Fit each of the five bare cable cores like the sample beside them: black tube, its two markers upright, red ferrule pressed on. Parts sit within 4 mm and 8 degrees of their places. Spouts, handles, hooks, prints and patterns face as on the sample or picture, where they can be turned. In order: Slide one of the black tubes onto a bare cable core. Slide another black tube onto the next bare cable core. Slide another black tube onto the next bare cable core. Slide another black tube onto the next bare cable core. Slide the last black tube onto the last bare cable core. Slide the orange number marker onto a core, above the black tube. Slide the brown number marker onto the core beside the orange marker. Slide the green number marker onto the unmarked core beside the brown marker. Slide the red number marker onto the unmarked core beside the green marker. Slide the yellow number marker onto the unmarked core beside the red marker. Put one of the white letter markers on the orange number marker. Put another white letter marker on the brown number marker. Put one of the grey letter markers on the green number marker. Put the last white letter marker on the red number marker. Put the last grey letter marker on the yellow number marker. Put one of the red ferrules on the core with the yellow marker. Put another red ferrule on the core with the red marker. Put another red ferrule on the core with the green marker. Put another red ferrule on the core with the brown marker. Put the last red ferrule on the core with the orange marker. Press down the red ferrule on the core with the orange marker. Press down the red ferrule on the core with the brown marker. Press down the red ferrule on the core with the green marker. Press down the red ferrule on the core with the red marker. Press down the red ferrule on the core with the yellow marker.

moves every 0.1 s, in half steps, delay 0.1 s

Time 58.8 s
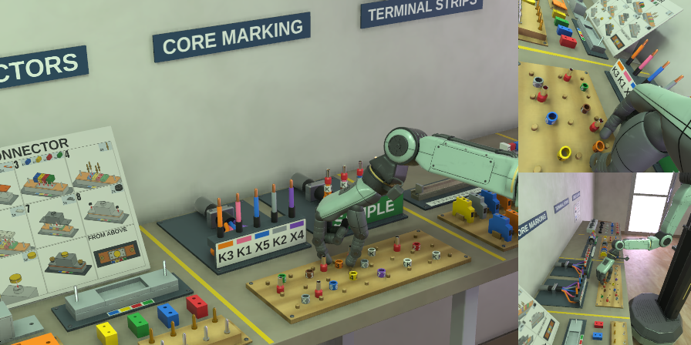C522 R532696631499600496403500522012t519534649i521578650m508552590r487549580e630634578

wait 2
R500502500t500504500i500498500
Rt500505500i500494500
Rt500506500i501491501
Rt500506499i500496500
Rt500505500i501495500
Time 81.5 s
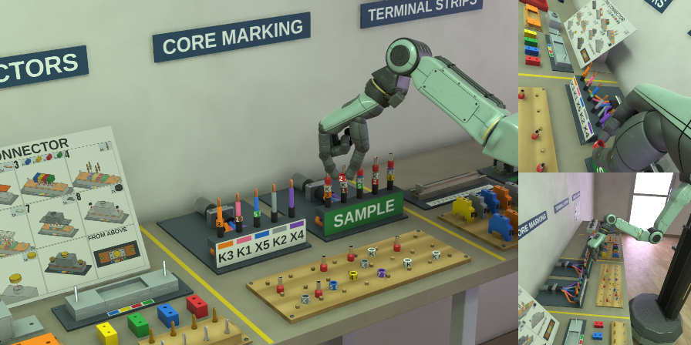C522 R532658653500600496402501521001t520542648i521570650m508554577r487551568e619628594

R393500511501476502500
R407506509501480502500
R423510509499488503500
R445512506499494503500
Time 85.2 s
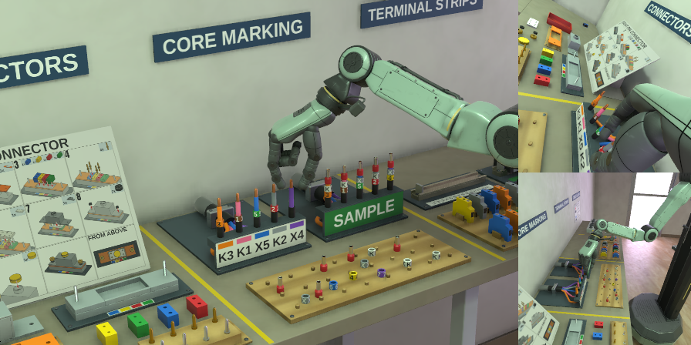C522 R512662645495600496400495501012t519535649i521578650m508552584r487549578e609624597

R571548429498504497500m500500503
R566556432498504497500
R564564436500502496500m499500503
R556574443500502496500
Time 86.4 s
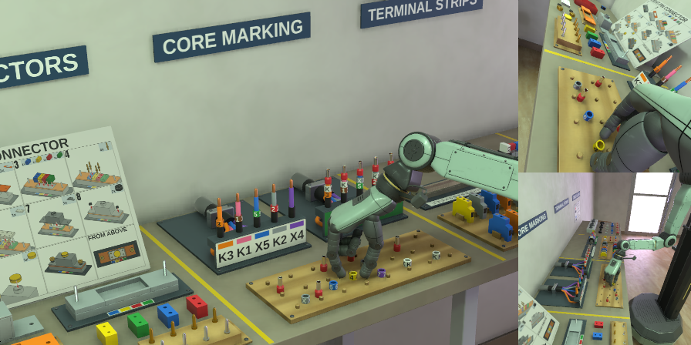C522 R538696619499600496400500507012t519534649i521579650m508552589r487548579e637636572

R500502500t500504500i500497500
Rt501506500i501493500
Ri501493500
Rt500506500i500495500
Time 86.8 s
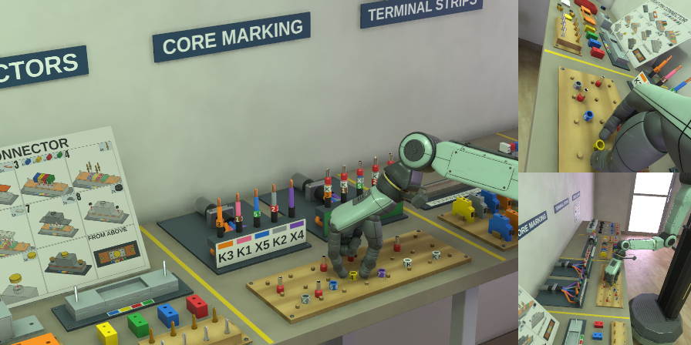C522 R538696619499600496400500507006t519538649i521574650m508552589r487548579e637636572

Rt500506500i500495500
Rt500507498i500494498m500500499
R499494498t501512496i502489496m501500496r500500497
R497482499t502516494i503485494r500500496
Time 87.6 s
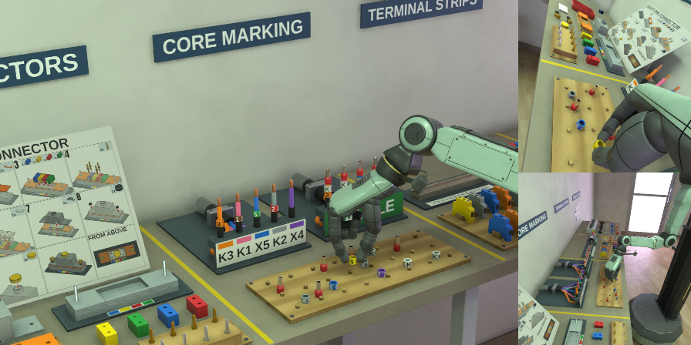C522 R537686619499600496400499506000t519542648i522570650m508552584r487548575e637636572

R476412537499494498500m500500496r500501497
R467418549500494500500m500500496r500501497
R459430562500494500500
R454442569499492498500m500501497r500501497
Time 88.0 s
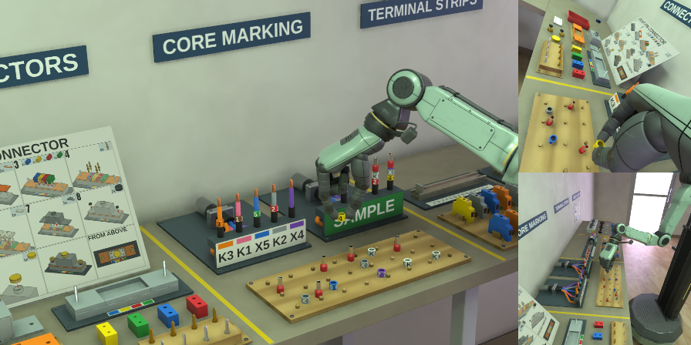C522 R531667628499600496400499502000t519542648i522570650m508553579r487549571e628634580

R449454577499494498500
R447468581500494500500
R445482582500494500500m500501499r500502499
R447492581501494502500
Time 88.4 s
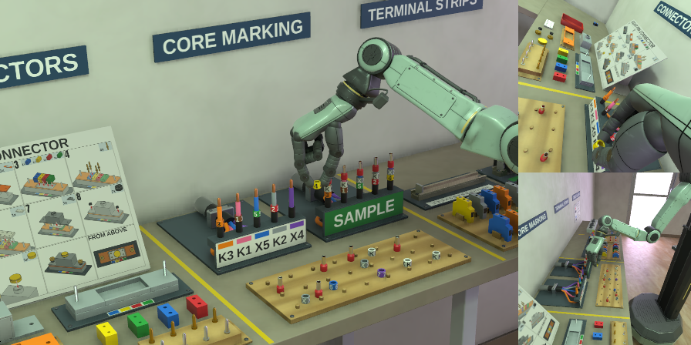C522 R520658645500600495400500496001t519542648i522570650m508554576r487550568e612626596

R454502569501496502500
R463510557501498502500
R475512539
R487508520
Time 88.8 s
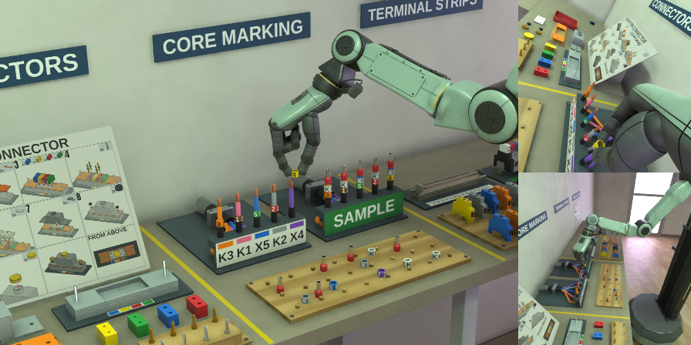C522 R510659660501600495400500493001t519542648i522570650m508554576r487552568e601615609

R495504508
R498502501
Rt503515495
hold
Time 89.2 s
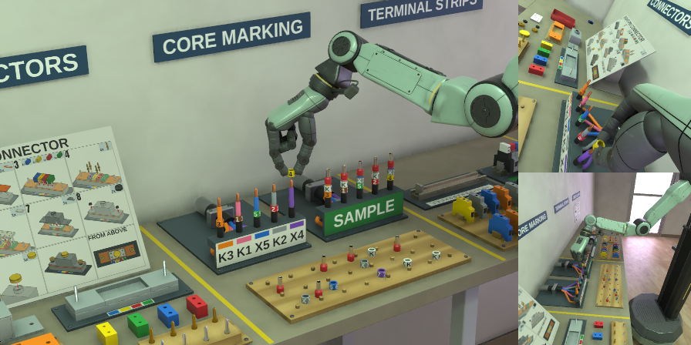C522 R509659662500600495400500494001t519542648i522570650m508554576r487552568e600613611

hold
hold
R500510500500496500500
R501520502500494500500
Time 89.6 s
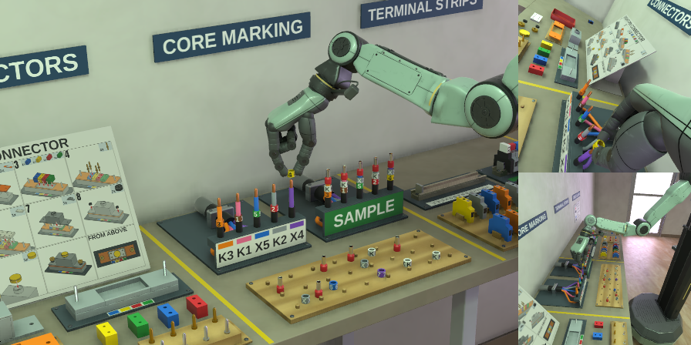C522 R509660662500600496400500493001t520542648i522570650m508554576r487552568e600613611

R501536502501496502500
R502552499500498504500
R502558499499500506500
R503556501499502506500
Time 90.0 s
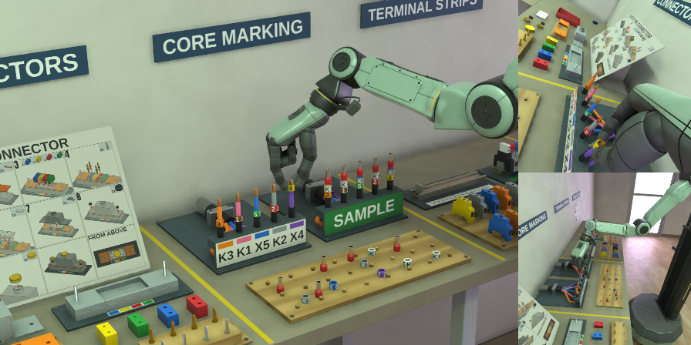C522 R509669662498600496401498490001t520542648i522570650m508554576r487552568e600613611

R502548499500502504500
R502534499
R502518499501500502500t504514496
hold
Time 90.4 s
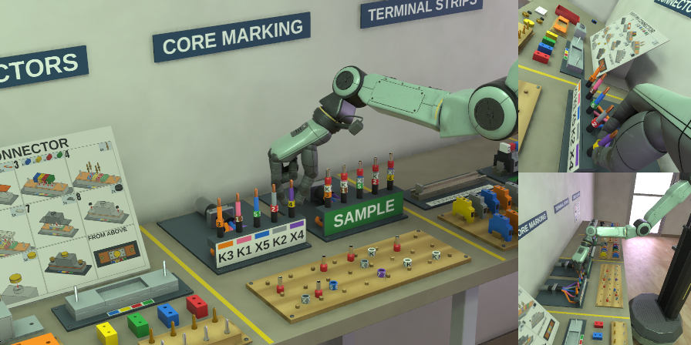C522 R509677662495600495401495491001t520542648i522570650m508554576r487552568e602614611

hold
R500502500t502507498i501493498
Rt499500500i500499500
Rt500499500i500501500
R502500499
R502492499t500499500i500501500
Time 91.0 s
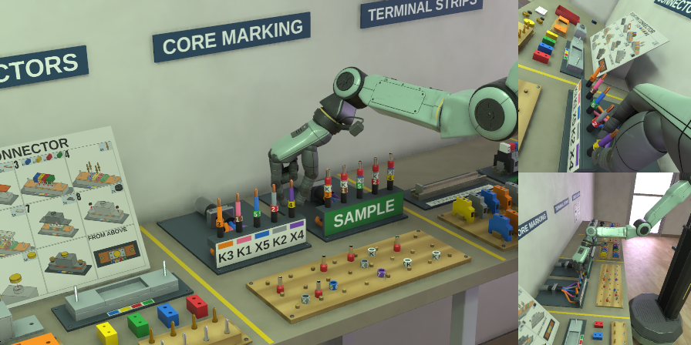C522 R509677662495600496401495491003t520541649i522572650m508554576r487552568e602614611

R500480500
R500458500t500495500i499504500m500500501r500500501
R502440499t500494500i499505500m500501504r500498505
R503434498i499505500m500498508r500497508
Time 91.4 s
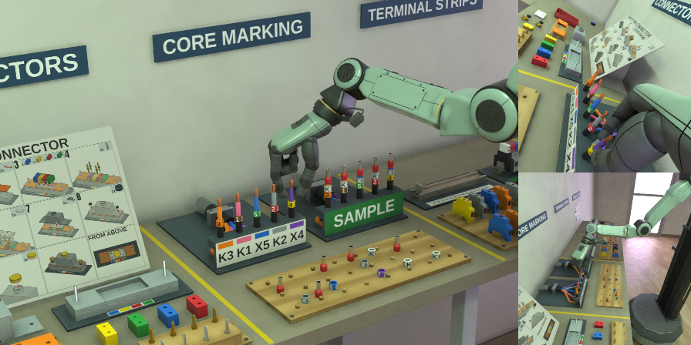C522 R509670662495600496401494491007t519538649i522574650m508554576r487552568e602615610

R511440495i499503500m500498510r500497508
R535462485499506498500r500499506
R560488472499512498500m500501504r500500504
R578512463499516498500m500500503r500500503
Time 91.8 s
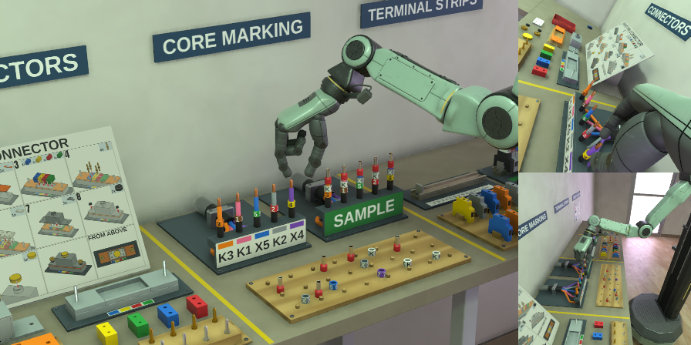C522 R515660659495600496400495494012t519534648i521578650m508552586r487549577e605617608

R586528460498520497500
R586544460500520496500
R581554463500520496500m500500501
R575564465498520497500
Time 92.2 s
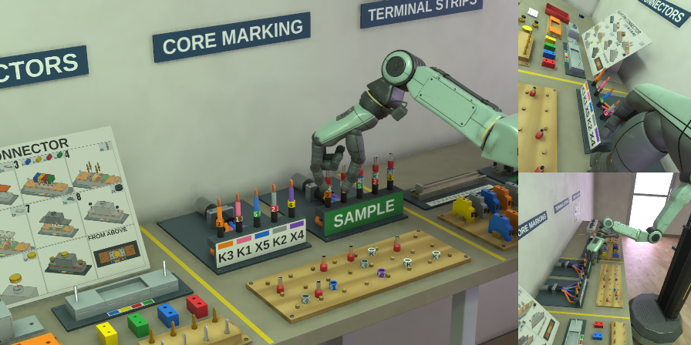C522 R533666651496600497400496509012t519534648i521578650m508552589r487549580e620629594

R567572467498520497500
R557580474500520496500
R542582480500518496500
R524578489
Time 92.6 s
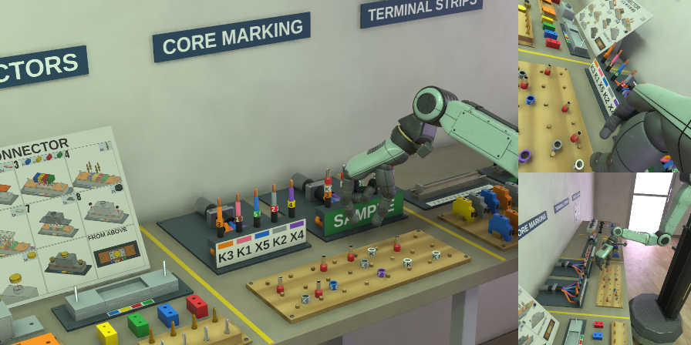C522 R547683644498600496403499524012t519534648i521578650m508552589r487549580e633634580

R508564497502504499500
R502544499
R499526498500500500500
R500512500
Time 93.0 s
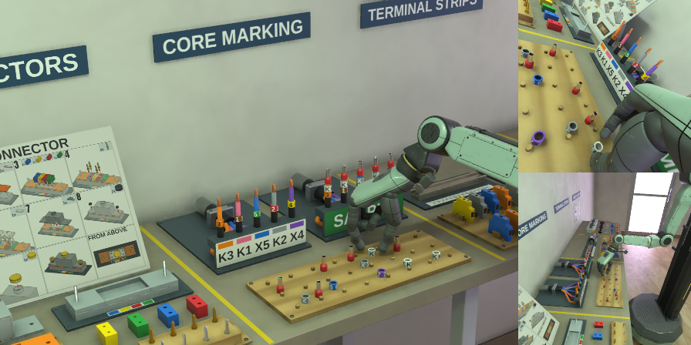C522 R549695643499600496404500528012t519534648i521578650m508552589r487549580e636635577

hold
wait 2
Rt500503500i500497500
R502502499t500506500i501493500
Rt500509500i500495500
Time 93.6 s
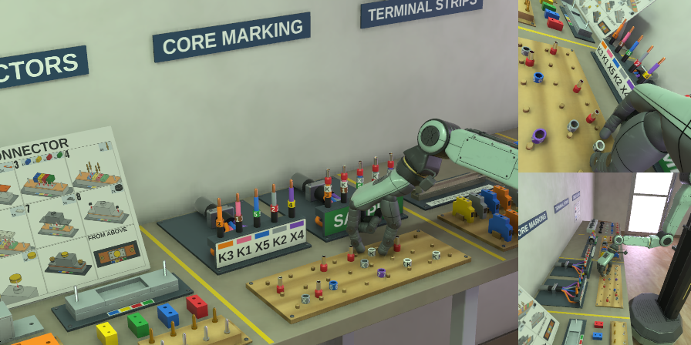C522 R549696643499600496404500527011t519535649i521578650m508552589r487549580e636635577

Rt500504500i501494500
Rt500504500i501495500
R500500500t500501499i500496499
R500494500t501508498i501492497m500500498r500500498
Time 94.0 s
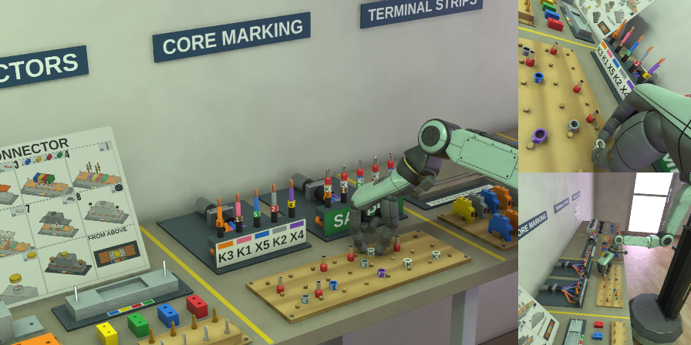C522 R549696643498600496404499527002t519541649i521572651m508552589r487549580e636635577

R499482498t502514495i502487495m500499496r500500496
R497462499t502515495i502487495
R496444500500502500500t502515495i502487496m500500496r500500496
R483426499500506500500m500500496r500500497
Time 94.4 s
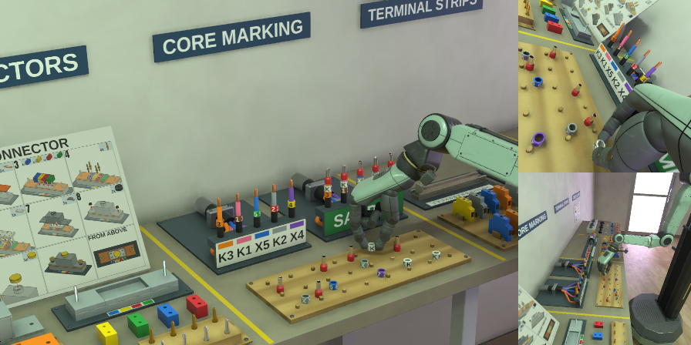C522 R549692643499600496404500527000t519542648i521571650m508552586r487549576e636635576

R468416499500508500500m500500496r500500497
R448418497500512500500i502486495m500500496r500500497
R434426497499514498500
R421436495499512498500m500500496r500501497
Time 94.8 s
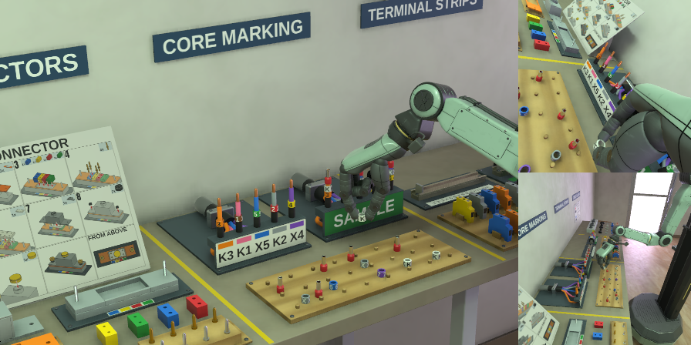C522 R542675643498600497406499534000t519543648i521571650m508552581r487549573e633635579

R412446496500512500500
R407458495498514501500
R404466494500514500500m500501498r500501498
R402472495501514502500
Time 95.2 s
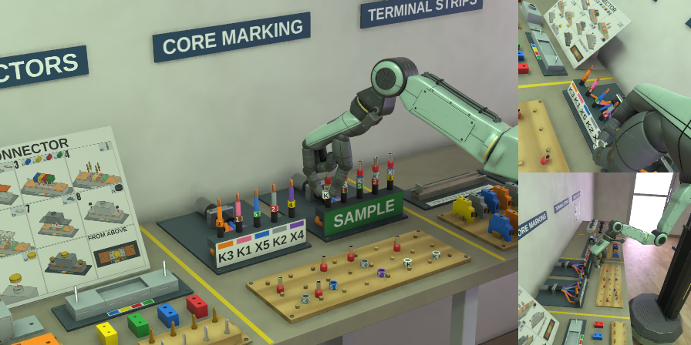C522 R524662642498600496410500543000t519543648i521571650m509552578r487550570e619631586

R400478495501514502500
R400486495501512502500t503514496m500501499r499502499
R400492495501512502500
R401500494501514502500
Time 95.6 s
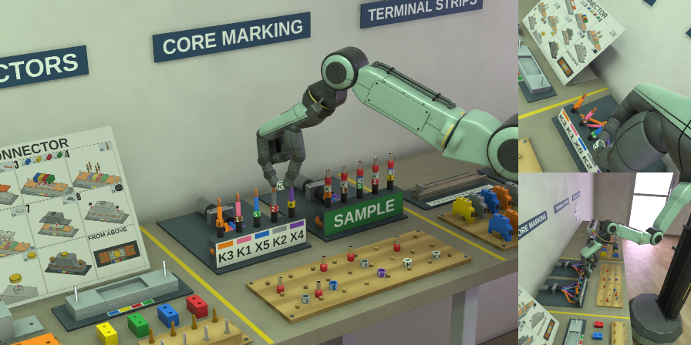C522 R501658641498600496415501552000t519543648i521570650m509553576r487551568e603623590

R404504494501514502500
R417508496501510502500
R434510497
R457510499501502502500
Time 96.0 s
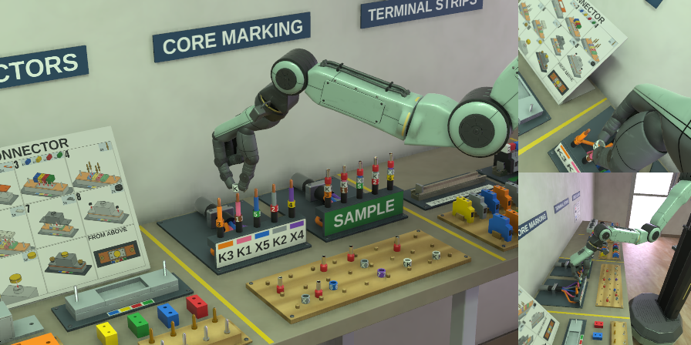C522 R481658639498600496420501560001t519542648i521570650m509554576r486552567e586613592

R475508502
hold
R498502501
hold
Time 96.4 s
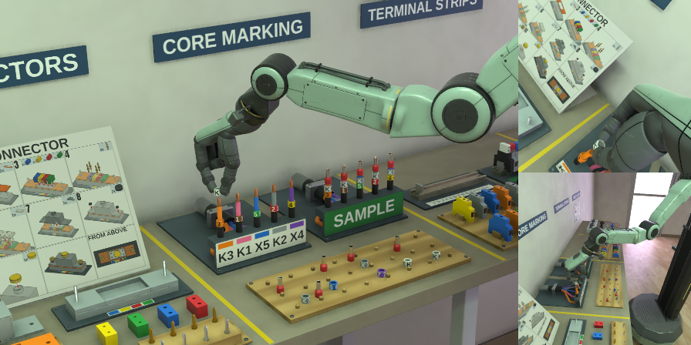C522 R474660639498600497421500561001t519542648i521570650m509554576r486552567e581608593

hold
hold
Rt504514496i502487496
R502504499
R503512501
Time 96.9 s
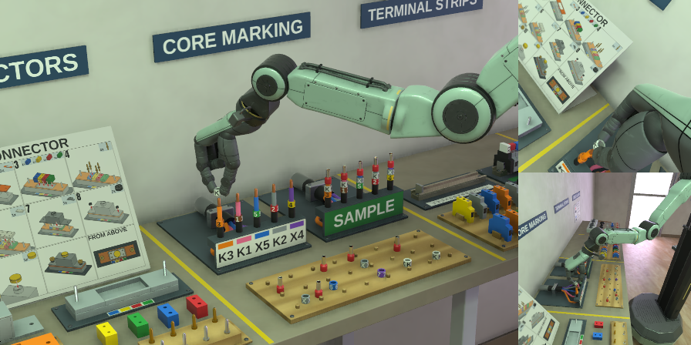C522 R474660639497600497421500561001t519543648i521571650m509554576r486552567e581608593

R503524501501498502500
R500536500
R502544499502500503500
R502550499503502505500
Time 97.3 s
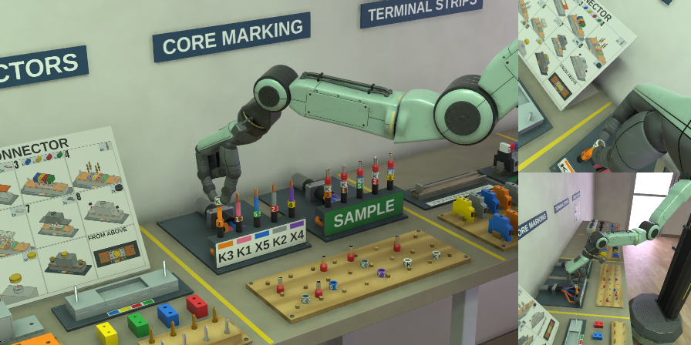C522 R474666639496600498420498560000t520543648i521571650m509554576r486552567e582609592

R501548497503500505500
R501536497502500503500
R502522499
R502510499501500502500
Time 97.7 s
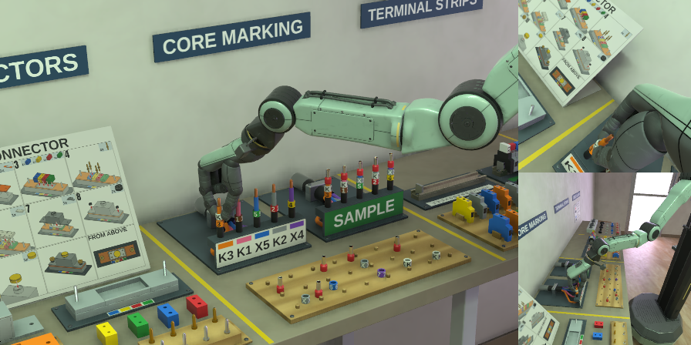C522 R474673639493600499421495560000t520543648i521571650m509554576r486552567e584611592

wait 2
Rt501508497i501492497
R499504498t500501500i500499500
Rt500499500i500501500
R500500500
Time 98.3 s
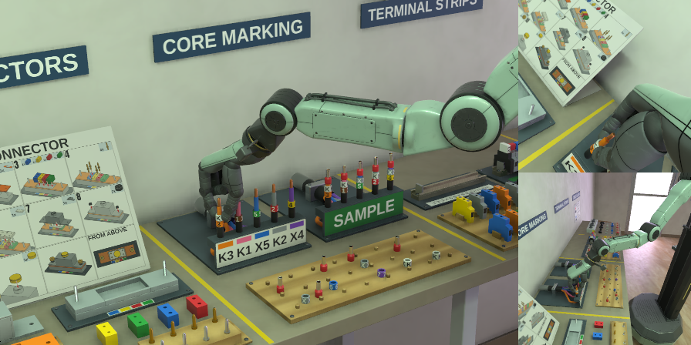C522 R474673639493600500420494560002t519542648i521572650m509554576r486552567e584611591

R500492500t501499500i500501500
R500478500
R500456500t500496500i499504500
R504440500t500494500i499505500m500500502r500498505
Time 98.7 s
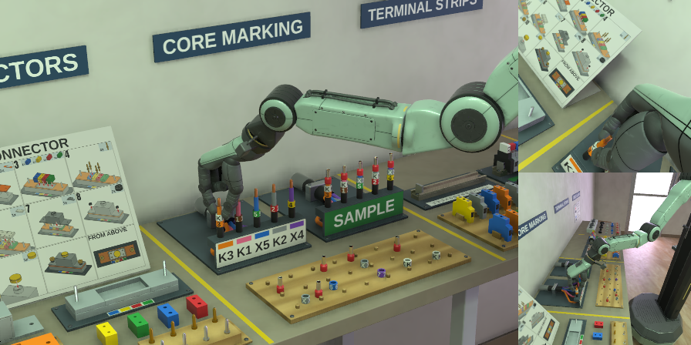C522 R474670639493600500420494560004t520541648i521573650m509554576r486552567e584612591

R522444501m500499509r500499506
R543460501t500496500m500499506r500499506
R571478500499502498500m499499509r501499506
R594492500499504498500m499500506r501498505
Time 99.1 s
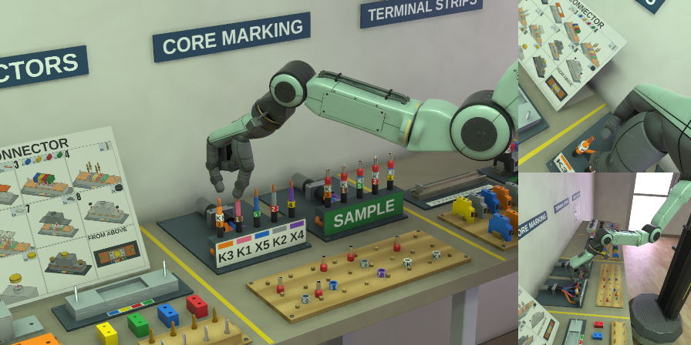C522 R481660639492600500421494561012t520535648i520578651m509553582r486551574e589615590

R606504499499504498500m499500506r501498505
R609508500498504497500r500499503
R609514500498504497500m500500502
R607518501498504497500
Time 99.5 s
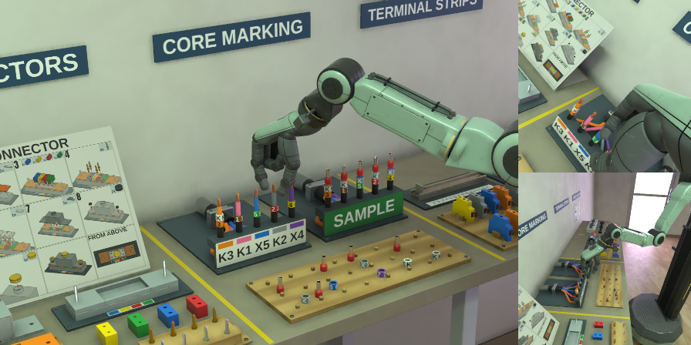C522 R504660639493600500423495563012t520534648i520578651m508552589r487549579e605626586

R607520501498506497500
R606520499
R606524499498504497500
R607526501498506497500
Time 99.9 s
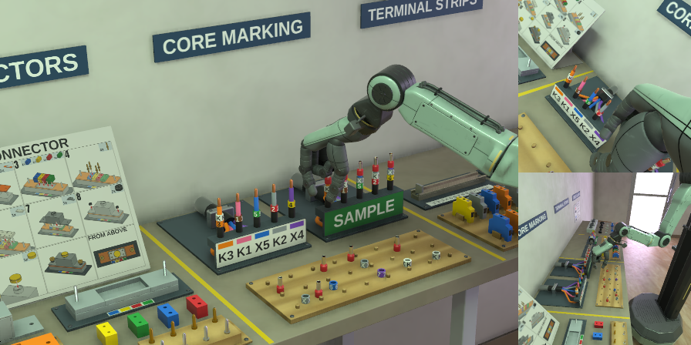C522 R527664639494600499425496566012t520534648i520578651m508552590r487549580e623633579

R606528499
R603532499498504497500
R604534500498506497500
R602536500
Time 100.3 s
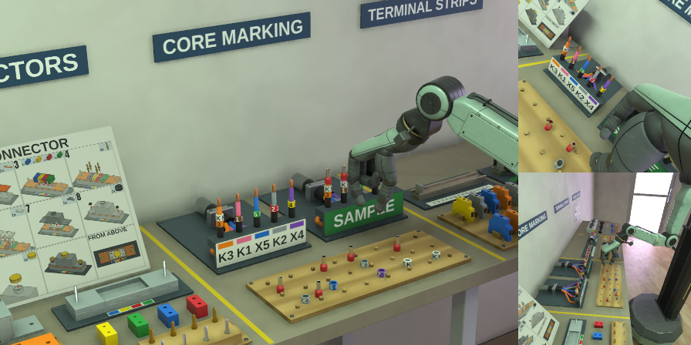C522 R550670639495600498427498568012t520534648i520578651m508552590r487549580e640636570

R599540499501504497500
R595546501501506497500
R588556501
R575564500499504498500
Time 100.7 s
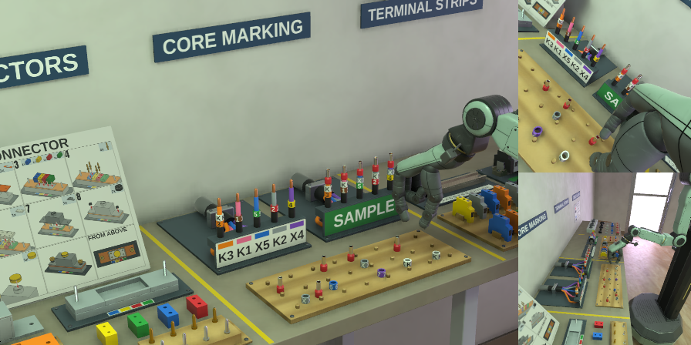C522 R572679639496600498429498571012t520534648i520578651m508552590r487549580e652636558

R549568500
R522564501
R506548498
R502530499
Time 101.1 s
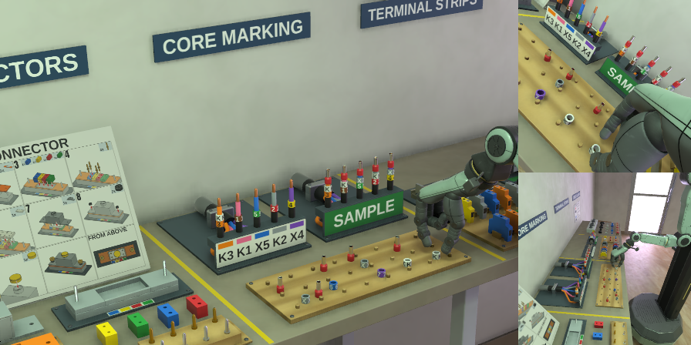C522 R581693638496600497430499572012t520534648i520578651m508552590r487549580e656635551

R500512500
hold
R500500500
hold
Rt500501500i501497499
R500502500t500504500i501494500
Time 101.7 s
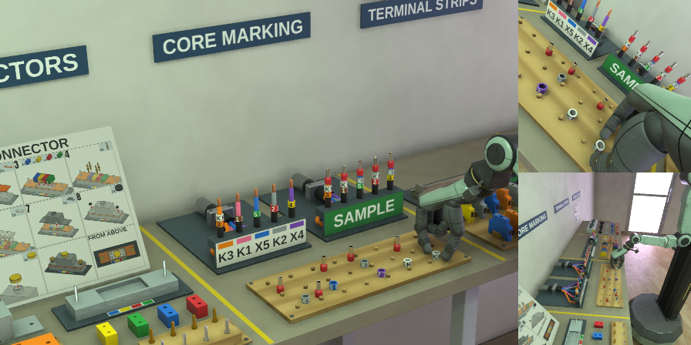C522 R581696638496600497431499572012t520534648i520578650m508552590r487549580e656635550

Rt500508500
R500502500t499509500i500496500
Rt499503500i500494499
Rt500503500
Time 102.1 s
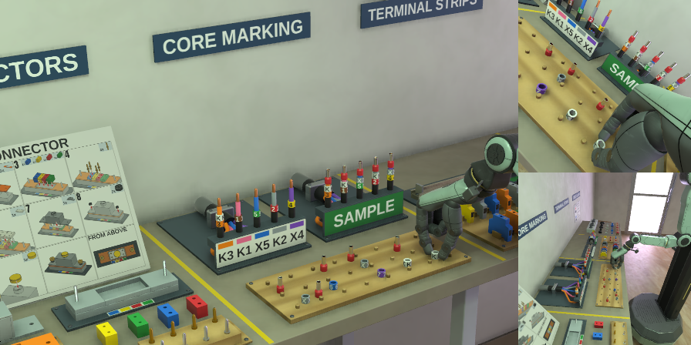C522 R581696639496600498431499572002t519542649i521574651m508552590r487549580e656635550

R499502498t501503499i501494498m500500499r500500499
R499492498t502510497i502490497m500500496r500500497
R500478500t502515495i502486495r500500496
R497456499m500500496
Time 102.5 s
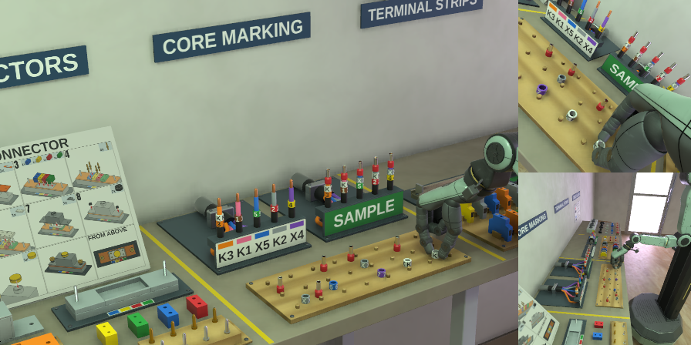C522 R581695638496600497431499572001t519542648i522571650m508553587r487549578e656635550

R491434501i502486495m500500496r500500497
R471420502499498498500m500500496r500500497
R448414504499496498500m500500496r500500497
R430422506500496500500m500500496r500501497
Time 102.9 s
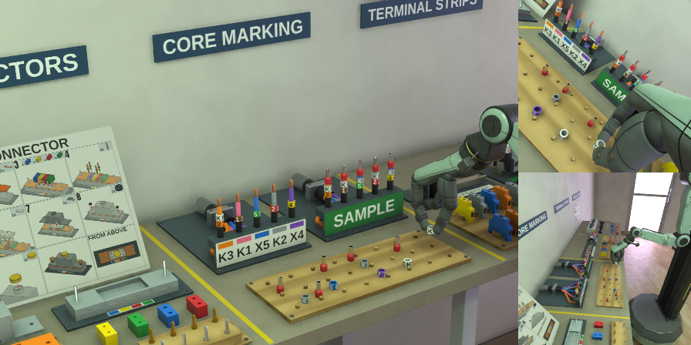C522 R577680639497600497430500571000t519543648i521571650m508553583r487549574e655635553

R416434506500496500500r500501497
R404444506498496501500m500500497r500501497
R400454506498496501500t503514496m500500497r500501497
R398464508500496500500
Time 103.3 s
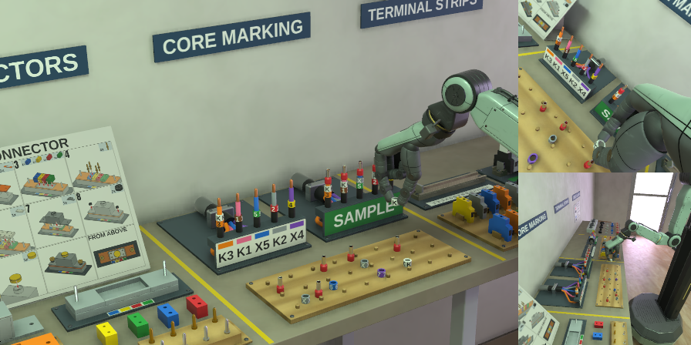C522 R557666640497600497428500569000t519543648i521571650m508553579r487550570e645636566

R396470507500494500500m500501498r500501498
R394474508
R394478508498496501500
R393484506499496503500
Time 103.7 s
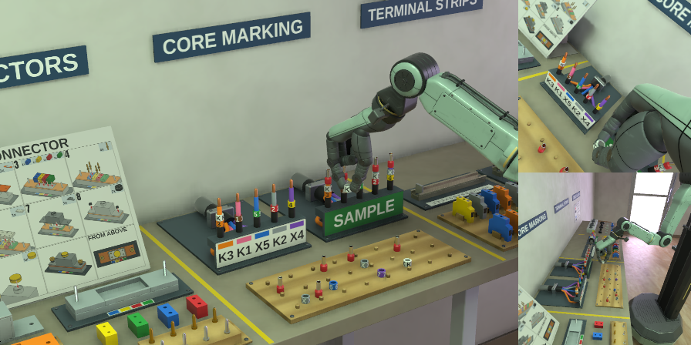C522 R534660642498600497426500567000t519543648i521571650m508554576r487551568e628634578

R393488506501496502500
R394494508501496502500
R392496509501496502500
R391502507501496502500
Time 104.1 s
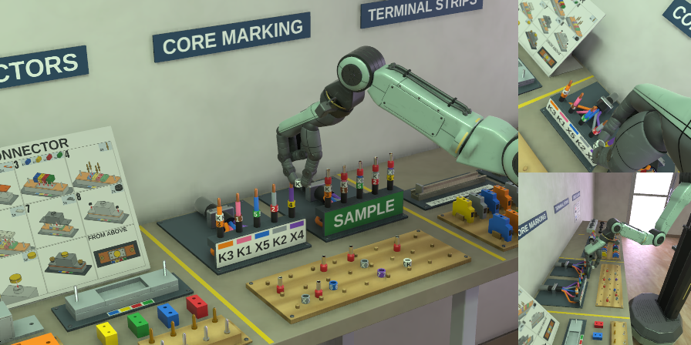C522 R510657643498600496424501565001t519543648i521571650m508554576r487551568e610628587

R396506507501496502500
R410508507
R426508507500498504500
R450508503
